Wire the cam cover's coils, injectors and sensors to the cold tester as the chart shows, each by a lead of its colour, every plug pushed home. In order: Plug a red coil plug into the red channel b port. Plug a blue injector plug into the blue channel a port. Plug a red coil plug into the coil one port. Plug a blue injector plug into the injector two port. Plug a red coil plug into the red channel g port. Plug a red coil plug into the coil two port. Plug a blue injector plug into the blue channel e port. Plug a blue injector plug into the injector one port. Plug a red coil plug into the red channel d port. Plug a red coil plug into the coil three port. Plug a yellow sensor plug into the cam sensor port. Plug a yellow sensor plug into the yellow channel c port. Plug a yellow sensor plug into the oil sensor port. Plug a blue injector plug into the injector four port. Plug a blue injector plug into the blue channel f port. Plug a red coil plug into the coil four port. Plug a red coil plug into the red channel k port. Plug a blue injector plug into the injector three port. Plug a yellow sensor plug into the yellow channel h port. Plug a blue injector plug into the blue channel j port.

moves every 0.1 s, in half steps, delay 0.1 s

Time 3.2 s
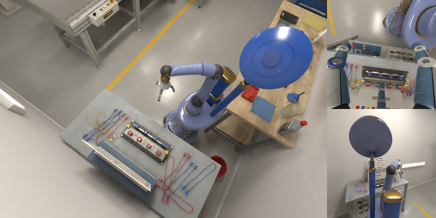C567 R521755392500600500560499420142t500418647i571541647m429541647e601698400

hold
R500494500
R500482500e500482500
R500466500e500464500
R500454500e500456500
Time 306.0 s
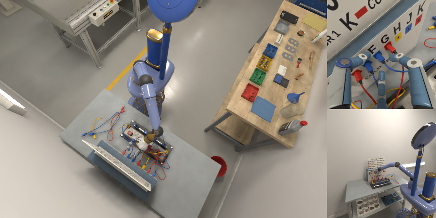C567 R469772281432555452504568573051t500463648i525514647m471518647e489710383

R491488546492542478500t500509498m504497500
R481492552490548476500
R473494554490552476500
R469496552490554476500t500501500
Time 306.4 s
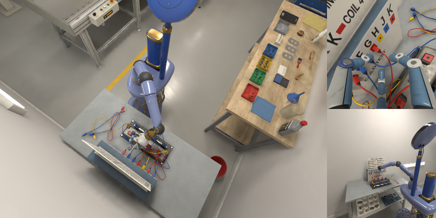C567 R468770292430564468534570563041t500471646i524514646m475514647e488707386

R467498550490554478500
R465498550492554482500
R467498552492556482500
R467498552490556484500
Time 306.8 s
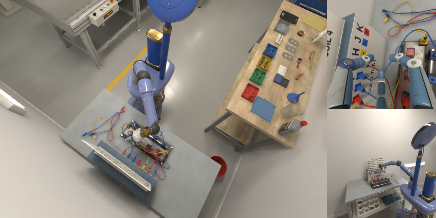C567 R461769304433573490565566537040t500472646i524514646m475514647e484705386

R467498552492556486500
R465498552494558486500
R465500552494558488500
R465498552494558490500
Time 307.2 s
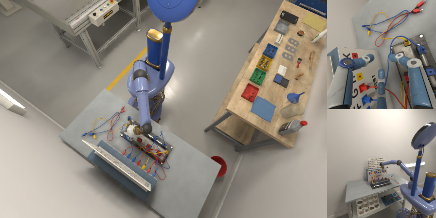C567 R455769315442580511581559502040t500472646i524514646m475514647e479703387

R465498554494558490500
R465502552496558492500
R465506552496558492500
R467508552498558494500
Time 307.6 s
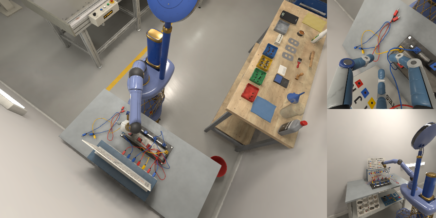C567 R448769327456585529577552465040t500472646i524514646m475514647e473701388

R465512552500558496500
R467518548500558496500
R467524548502558496500
R467526548502558496500
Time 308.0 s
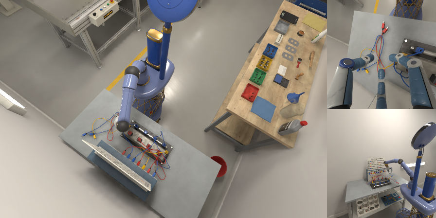C567 R442773339475587543557549434040t500472646i524514646m475514647e467700390

R469532544504558496500
R471534542506556498500
R474538540508556498500
R476540540508556498500
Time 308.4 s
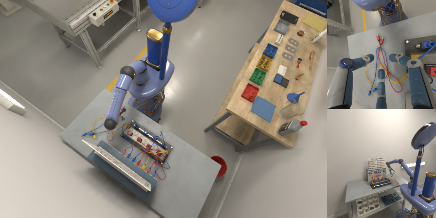C567 R436779349498586552524551417040t500472646i524514646m475514647e460701390

R474544540510556498500
R476546536510556498500
R478548534512556500500e468524490
R480550536514556498500e468528488
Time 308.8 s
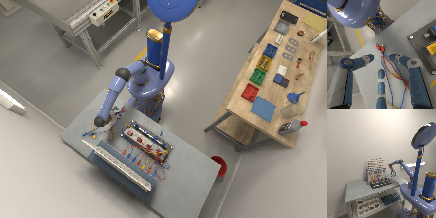C567 R431789357522582554489557418040t500472646i524514646m475514647e452705388

R482550534516554498500
R484550532516554498500
R488552530516552496500
R492550528516548496500
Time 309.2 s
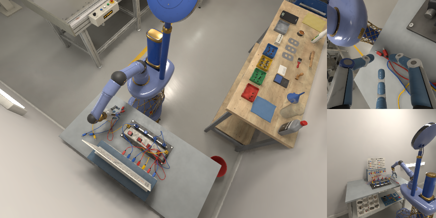C567 R428800364544575549459566437040t500472646i524514646m475514647e444711386

R496544522516540496500
R498538518512530496500
R502538514506518498500
R506540510502510500500
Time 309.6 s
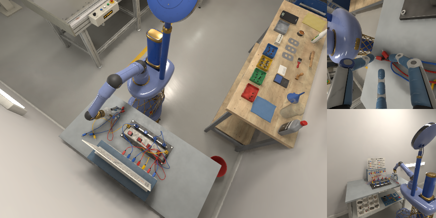C567 R427810369561568542445574461040t500472646i524514646m475514647e437718384

R504526506
hold
R500498500500500500500
R500498500
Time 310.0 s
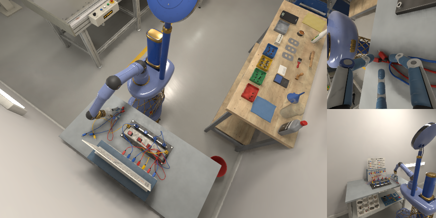C567 R428815370563567540443574464040t500472646i524514646m475514647e436720384

R502500502t500502500i498499500m502499500
R518502508t500503499i496498499m504498499
R532502514t500511496i486492494m514492494
R534504516t500501500i499499500m501500500
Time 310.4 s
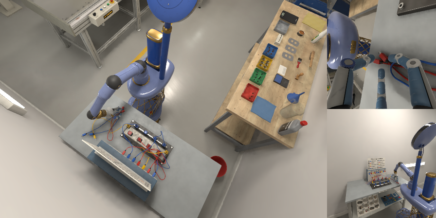C567 R431815371563567540444574464035t500474646i522513646m478513646e436719384

R528506512t500507498i491495496m509495496
R516512508t500497502i505503503m495503503
R506518502t500502499i497498499m504498499
R502514496t500496502i505503503m495503503
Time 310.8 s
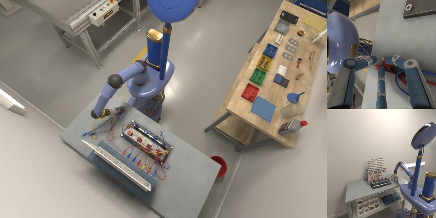C567 R436818373563567540444574464024t500479645i517510644m483510644e439717384

R504504492
R510500488i504502502
R514500484m497502502
R512500484m498502501
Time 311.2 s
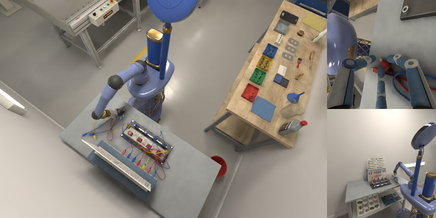C567 R437819371563567540444574464030t500476646i520512646m480510646e439718383

R508500490m498503501
R502498498
R498498504m500504500
R496498504m501504500
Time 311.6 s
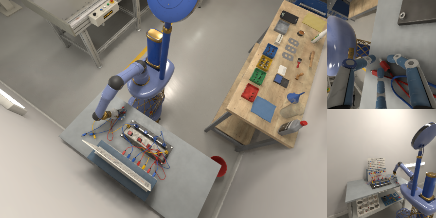C567 R438819370563567540444574464032t500476647i520512647m478511647e440719382

hold
Rm501501500
Rm501499500
Rm501498500
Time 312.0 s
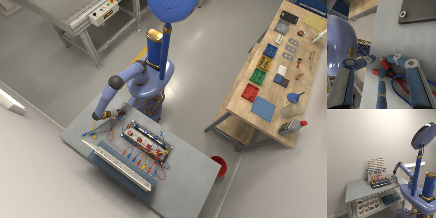C567 R438818370563567540444574464033t500476647i520512647m479514647e440718383

hold
hold
hold
R496502506500508500500t500502500i498499500m502498500
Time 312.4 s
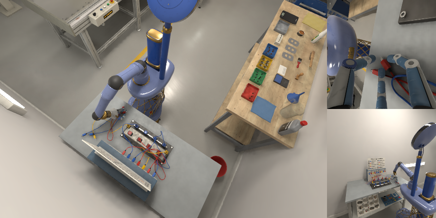C567 R438818370563567540444574464032t500476647i520512647m479512647e440718383

R492506512500518500500t500502499i497498499m503498499
R494512510500516500500t500511496i487492494m514492494
R496516504500508500500t500504500i497499500m503499500
R500516502t500507498i491495496m509495496
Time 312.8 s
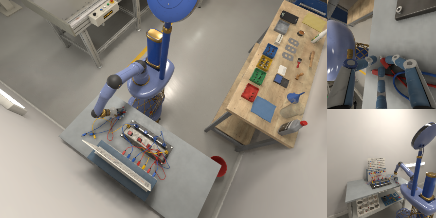C567 R437820372566567534440574470017t500482644i514508644m486508644e438718384

R500512502500502500500t500512494i484492491m516491490
Rt500498501i503503502m497503502
Rm495507504
Rt500491505i505508504m493509505
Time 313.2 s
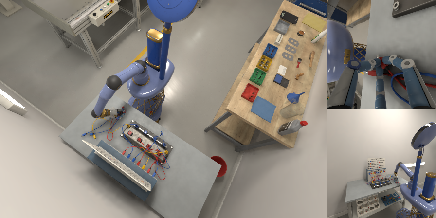C567 R437822372567567533440574471011t500487643i514505644m487503644e437720383

Rt500496502i504506503m494509504
R500502500i504506503m495508503
hold
Rt500503500i500502502m501503501
Rt500505500i497499501m504500500
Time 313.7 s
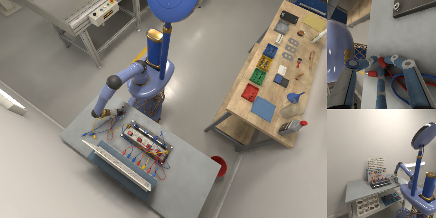C567 R437822372567567533440574471020t500481646i515508646m484508647e437719384

Ri496499500m505499500
Rt500505500i495499500m505499500
Rt500505500i499501500m501502500
Rt500503500i498501499m502501499
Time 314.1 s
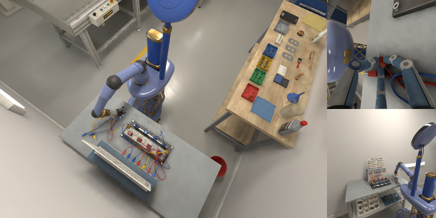C567 R437822372567567533440574471013t500486646i514506647m486506647e437720384

Rt500505497i489496495m511496495
Rt500511493i481491489m520491489
Rt500518489i473487482m527487482
Rt500517489i472487480m528487480
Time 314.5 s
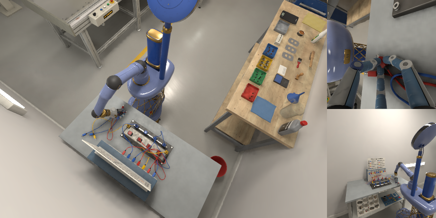C567 R437822372567567533440574471007t500491645i512504646m487504646e437720383

Rt500511494i478491487m522491487
Rt500512493i476490485m524490485
Rt500514492i474488483m526489483
Rt500516490i472487480m528487480
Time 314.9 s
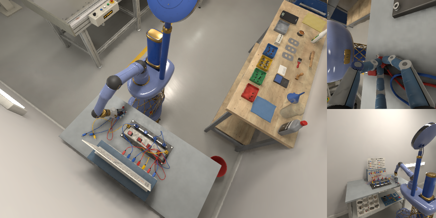C567 R437822372567567533440574470005t500493644i512503646m488503646e437720383

Rm528488480
Rt500515491i473488481m527488481
hold
R500498500
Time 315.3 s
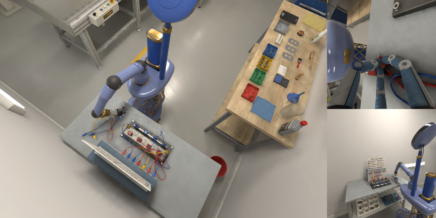C567 R437822372567567533440575471005t500493644i512503646m488503646e437720383

R502478498500500502500t500514491i474489482m526489482
R504454498500500506500t500512493i476490485m523491485
R506442496502500516500t500508495i481493489m519493489e542448517
R510438492502502526500t500509495i480492488m520492488e560436521
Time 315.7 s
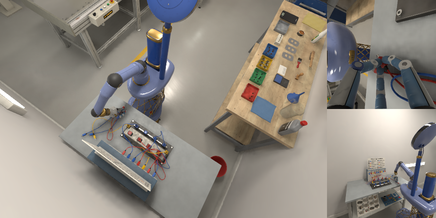C567 R437816371564569533437572471005t500493644i512503646m488503646e439716385

R520424484502504538500t500511494i477491486m523491486
R530410480501504546500t500513492i475489483m525489483
R540404474501506552500t500514492i474489483m526489483
R548406469499508554500
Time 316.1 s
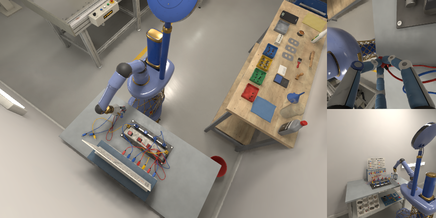C567 R442799368542585532418550474005t500493644i512503646m488503646e455699393

R554408465497508554500t500513492m525489483
R556412463495508554500i475489483
R555426451491510552500
R553442437489510552500t500512493i475490484m524490484
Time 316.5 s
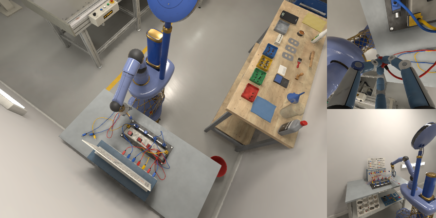C567 R452780360506596527403512479005t500493644i512503646m488503646e473686409

R545468419489510552500
R537492406487510552500
R527510398483510552500
R521522400481508550500t500511493i476490484
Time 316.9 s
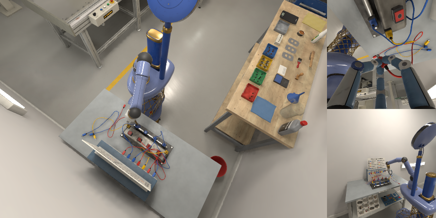C567 R460774342470593519405472488005t500493644i512503646m488503646e486688407

R513532414481506546500
R507540430482504540500m523490485
R501546452484502530500
R496550468490502520500
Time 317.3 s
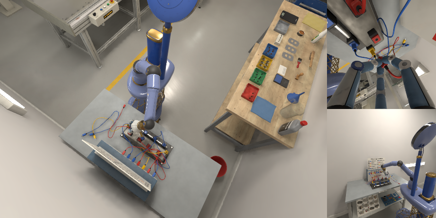C567 R462781324443581510418443498005t500493644i512503646m488503646e500702395

R492546482494500510500i475490484m524489484
R490540492498500504500t500509495i478492487m521491487
R494522500t500511494i476491485m523490485
Rt500506497i481494490m518493490
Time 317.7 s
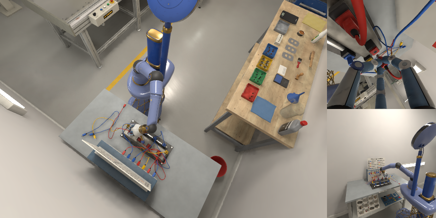C567 R461789320437577508422437500005t500493644i512503646m488503646e505710390

hold
Ri482494490
R498502500m517493490
R498506500
R498508502
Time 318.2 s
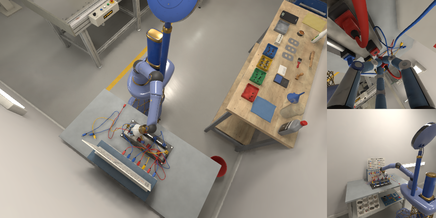C567 R461790320437577508422437500006t500493644i512504647m488503646e505710390

R500508502
R500506500
Rt500506497i483494491m517494491
hold
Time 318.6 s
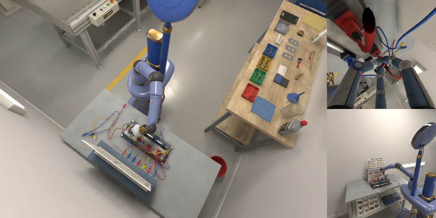C567 R460791321437577508422437500006t500493644i512504647m488503646e505711389

R500500500
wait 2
R500502500
R502506502
R502508502
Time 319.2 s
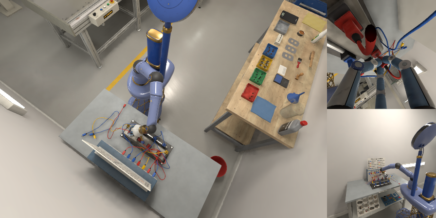C567 R461792320437577508422437500006t500493644i512504647m488503646e505711389

R500508500
R500508500
Rt500507496i482493490m518493490
Rt500508495i480492488m520491488
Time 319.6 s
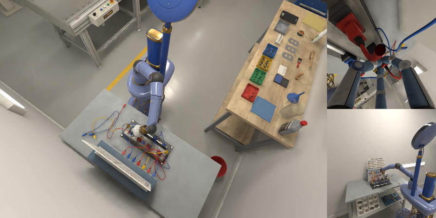C567 R461793320437577508422437501006t500493644i512504647m488504646e505711389

Rt500509494i478491486m521490486
hold
R498504500t500509495m522490486
R498508500t500511494i476490485m523490485
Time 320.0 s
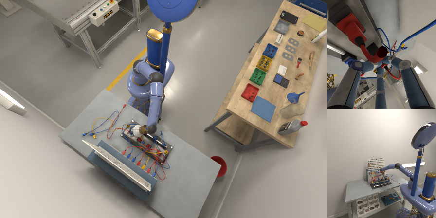C567 R461794320437577508422437501005t500493644i512504646m488503646e505712389

R500514500t500511493i475489483m525489483
R500516502
R498518500t500510494m524489484
R498518500m525488483
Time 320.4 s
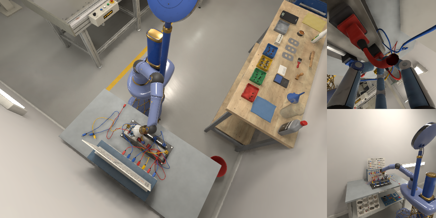C567 R461795321437577508423437501004t500495643i512504646m488504646e506712388

hold
hold
R498508500t500507496i480490488m519490488
R498504500t500502499i493496497m507497497
R498502500t500499500i501500500m500501500
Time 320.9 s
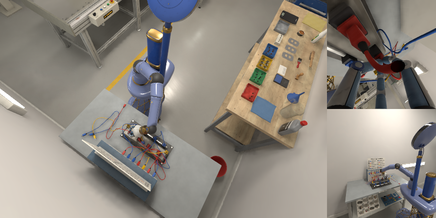C567 R461796321437577508423437501004t500495643i512505646m488504646e506713388

R498500500t500499500i501501500m499501500
R498498500t500498500i501501500m499501500
R500496500t500498500i501501500m499501500
R508486500t500493500i504503499m496503499
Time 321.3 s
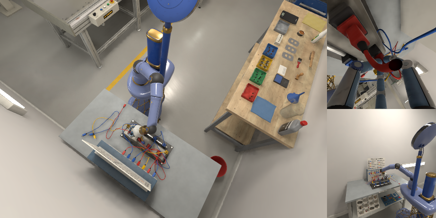C567 R461795320437577508422437500009t500493643i514506647m486505647e506712388

R518474502t500485502i509507499m491508499
R524460506502498498500t500483503i510508500m490508500
R522452512506498496500t500487502i507506500
R510454522514494490500t500493501
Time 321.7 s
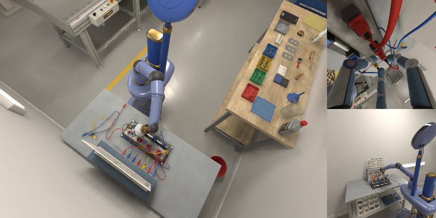C567 R465789321438578508422438499033t500477646i522512646m478512646e506710391

R494462534524490484500t500497501i501501500m499501500
R475470548532488478500
R461476560536484472500
R453482565538482466500
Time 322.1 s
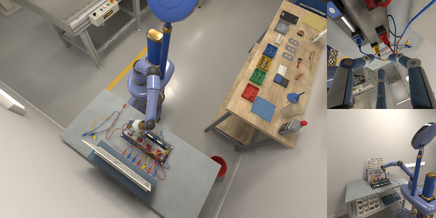C567 R463781330448583518415451481039t500473647i524514646m476514647e500702394

R451488567538480464500
R449492567536480464500
R449496569534480462500
R449504569532480460500t500499500
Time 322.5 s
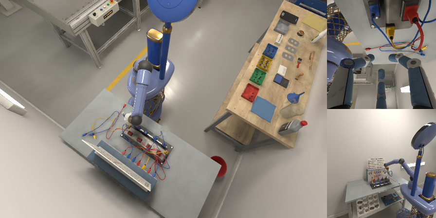C567 R453779345466588534411482458039t500473647i524514646m476514646e487695398

R451514567529480458500
R453526563527480456500
R457538561525480454500
R459548556523480454500e454520473
